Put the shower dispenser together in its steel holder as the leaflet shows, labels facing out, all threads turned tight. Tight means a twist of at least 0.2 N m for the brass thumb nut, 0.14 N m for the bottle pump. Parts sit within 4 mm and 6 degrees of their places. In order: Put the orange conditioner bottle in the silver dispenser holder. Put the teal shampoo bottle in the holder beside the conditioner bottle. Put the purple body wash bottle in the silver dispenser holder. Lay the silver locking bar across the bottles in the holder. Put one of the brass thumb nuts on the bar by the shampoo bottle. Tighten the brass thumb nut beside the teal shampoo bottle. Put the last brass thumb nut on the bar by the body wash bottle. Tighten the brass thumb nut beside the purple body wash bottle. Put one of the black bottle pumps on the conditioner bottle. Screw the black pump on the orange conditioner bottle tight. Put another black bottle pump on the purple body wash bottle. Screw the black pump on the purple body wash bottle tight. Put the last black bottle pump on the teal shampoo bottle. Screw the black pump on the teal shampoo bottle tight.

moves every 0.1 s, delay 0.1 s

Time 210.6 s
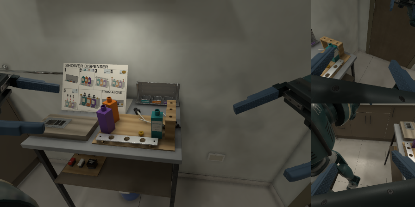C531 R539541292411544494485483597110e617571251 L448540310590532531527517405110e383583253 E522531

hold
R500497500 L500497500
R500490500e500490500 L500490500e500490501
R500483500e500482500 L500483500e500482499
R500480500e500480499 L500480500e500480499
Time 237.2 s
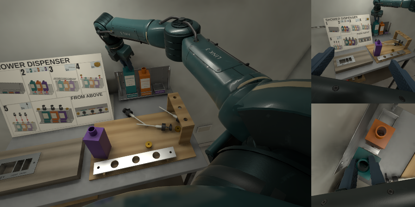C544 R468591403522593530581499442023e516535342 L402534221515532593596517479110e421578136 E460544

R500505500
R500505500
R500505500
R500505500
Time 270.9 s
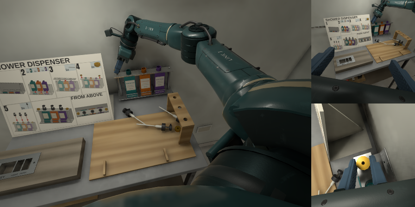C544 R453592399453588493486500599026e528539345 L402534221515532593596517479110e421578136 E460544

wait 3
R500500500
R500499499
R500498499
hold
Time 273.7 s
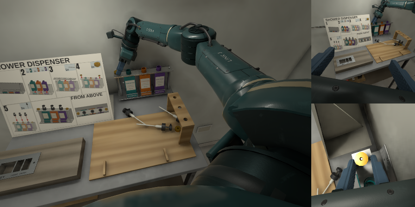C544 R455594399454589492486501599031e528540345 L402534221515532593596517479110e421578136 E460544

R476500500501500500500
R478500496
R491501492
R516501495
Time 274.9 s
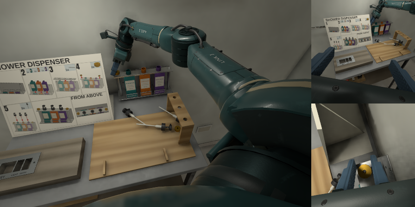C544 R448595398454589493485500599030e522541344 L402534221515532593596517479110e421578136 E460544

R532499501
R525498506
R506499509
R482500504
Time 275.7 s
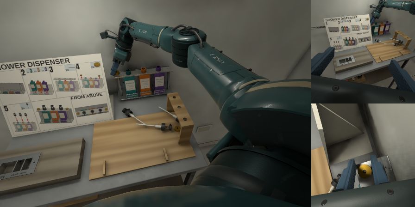C544 R448594398454588493486500599030e522541344 L402534221515532594596517479110e421578136 E460544

R532499501
R525498506
R505499509
R482501504
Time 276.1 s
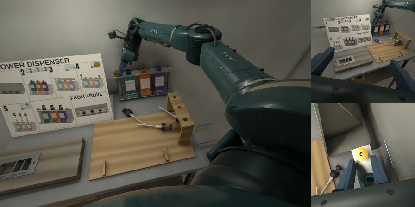C544 R457595400454589493486500599030e531540346 L402534221515532593596517479110e420578136 E460544

R469501498
R476501495
R492501492
R516502495
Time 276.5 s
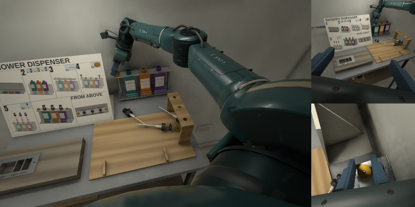C544 R449595398454588494486500599030e522541344 L402534221515532593596517479110e421578136 E460544

R531499501
R524499506
R506500509
R483501504
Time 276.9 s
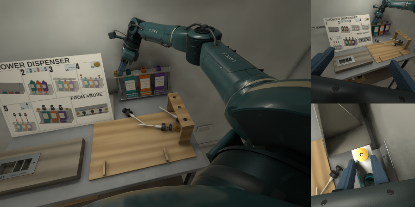C544 R457595400454589493486500599030e531541346 L402534221515532593596517479110e420578136 E460544

R469501498
R474500495
R492501492
R516502494e526494506
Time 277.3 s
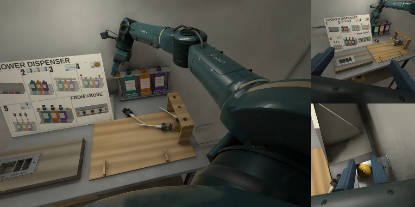C544 R449595398454588494486500599030e522541344 L402534221515532593596517479110e421578136 E460544

R532499501
R525499506
R506500509
R482501505
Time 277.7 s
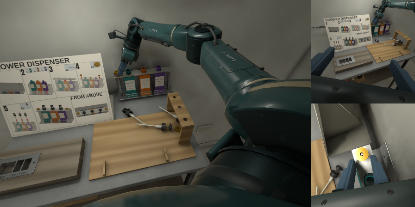C544 R457595400454589493486500599030e531540346 L402533221515532593596517479110e420578136 E460544

R469501498
R474500495
R492501492
R515502494
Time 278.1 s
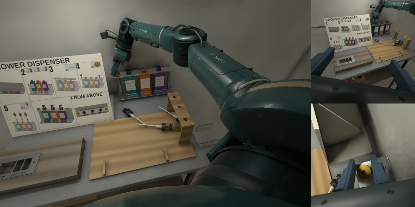C544 R449595398454588494486500599030e522541344 L402534221515532593596517479110e421577136 E460544

R528499500
R519499502
R503499503
R495500502
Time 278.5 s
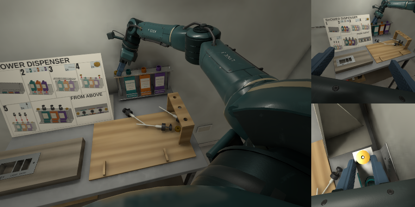C544 R455595398454589493486500599030e530540346 L402533221515532593596517479110e420577135 E460544

hold
hold
hold
R502500503
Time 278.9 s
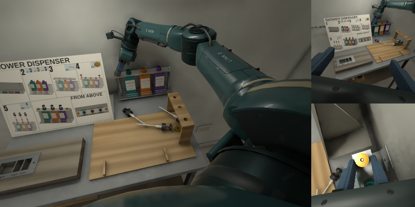C544 R454595399454589493486500599030e528540345 L402534221515532593596517479110e421577136 E460544

R502500505500500501500
R489500503
R477500500
R479499496
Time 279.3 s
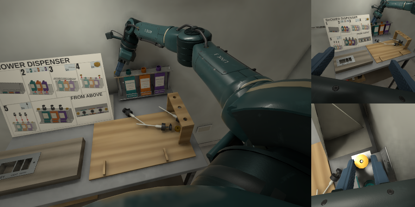C544 R452595400454588493486501599030e524541345 L402533221515532594596517479110e420578136 E460544

R491500492
R516501495
R532499501
R525499507
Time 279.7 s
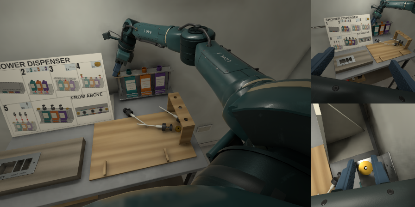C544 R453595398453588494486500599031e527540345 L402534221515532593596517479110e421577135 E460544

R506499509
R482500504
R469501498
R476500495
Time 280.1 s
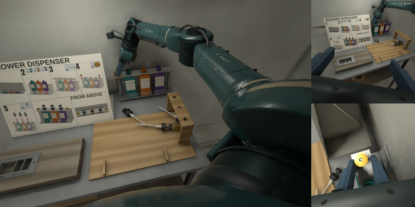C544 R453595400454588492485501599032e526541346 L402534221515532594596517479110e420578136 E460544

R492501493
R516503495
R531499501
R524499507
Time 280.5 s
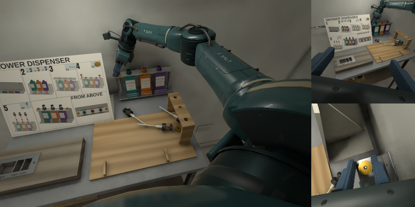C544 R453595398453588494486500599032e528540345 L402534221515532593596517479110e421577135 E460544

R506499509
R482500504
R469501498
R474500495
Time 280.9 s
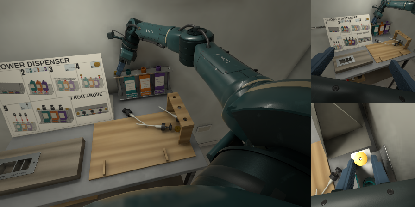C544 R452595400454588493485501599032e526541346 L402533221515532594596517479110e420578136 E460544

R492501493
R516502496
R532499501e533494506 Le500499500
R525499506
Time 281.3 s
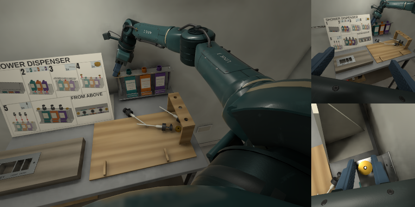C544 R453595398453588493486500599031e527541345 L402534221515532593596517479110e421577135 E460544

R506499509
R482501504
R468501498
R476500495
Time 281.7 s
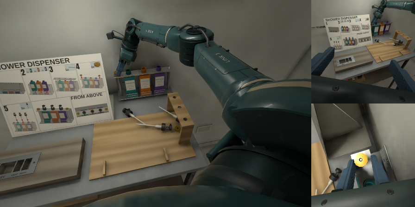C544 R453595400454588492485501599031e526541346 L402534221515532594596517479110e421578136 E460544

R493501492
R517502495
R531498501
R524498506
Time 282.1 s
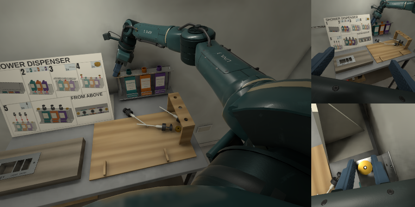C544 R453596398454588493486500599031e528540345 L402534221515532593596517479110e421577135 E460544

R505499508
R482501504
R469501499
R477500496
